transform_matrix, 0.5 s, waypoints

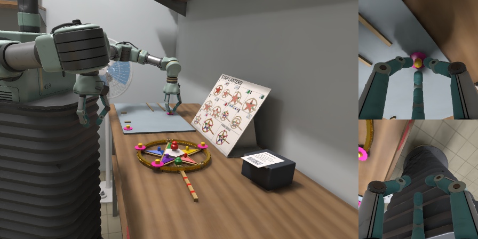R 267 -61 149, 0 0 -100, -89 -46 0, 31, tips 0 -24 147, 20 12 146, -21 12 146. L 380 623 40, 0 0 -100, 96 29 0, 22, tips 0 20 146, 16 -9 146, -16 -9 146. Base. Camera 698 -838 418, -17 94 -28, 98 19 6
right matrix: 0.463 -0.886 0.001 0.267 -0.886 -0.463 -0.003 -0.061 0.003 0.001 -1.000 0.149; gripper: 0.031; thumb: 0.000 -0.024 0.147; index: 0.020 0.012 0.146; middle: -0.021 0.012 0.146
left matrix: -0.293 0.956 0.000 0.380 0.956 0.293 -0.002 0.623 -0.002 0.000 -1.000 0.040; gripper: 0.022; thumb: 0.000 0.020 0.146; index: 0.016 -0.009 0.146; middle: -0.016 -0.009 0.146
base: 0.000 0.000 0.000

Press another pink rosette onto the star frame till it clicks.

right matrix: 0.463 -0.886 0.000 0.267 -0.886 -0.463 -0.001 -0.061 0.001 0.000 -1.000 0.149; middle: -0.020 0.012 0.146
left matrix: -0.293 0.956 0.002 0.380 0.956 0.293 -0.001 0.623 -0.002 0.002 -1.000 0.030; gripper: 0.024; thumb: 0.000 0.020 0.147; index: 0.017 -0.010 0.147; middle: -0.017 -0.010 0.147
